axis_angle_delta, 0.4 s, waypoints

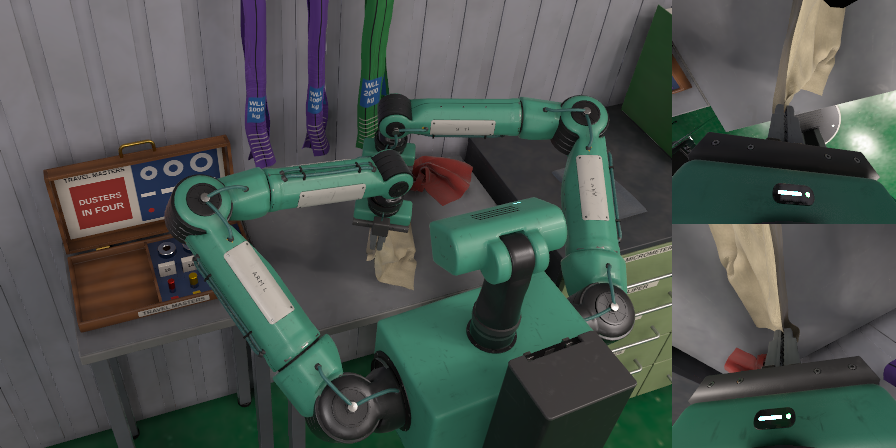R 600 -84 138, 10 0 -99, 49 87 5, 3. L 440 8 141, 11 0 -99, -50 -86 -6, 3. Base. Camera -528 554 1282, 65 -30 -70, -40 -92 3

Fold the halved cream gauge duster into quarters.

right position: 2.0 3.8 -4.2; rotation: 0.52 -0.85 -0.11 3.6; gripper: 0.5
left position: 2.0 3.7 -4.2; rotation: 0.59 -0.81 -0.01 3.2; gripper: 0.5
base: 0.0 0.0 0.0
